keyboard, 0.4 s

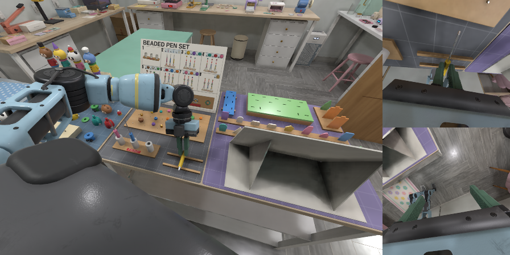R 542 162 -74, 0 100 0, 87 0 -50, 110. L -29 480 309, 1 87 -50, 96 -15 -23, 12. Base. Head 30 48. Camera 515, 0 74 67, 100 0 0

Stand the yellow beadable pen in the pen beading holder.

L> a14 r61 w3 i7 e3 l4 x4
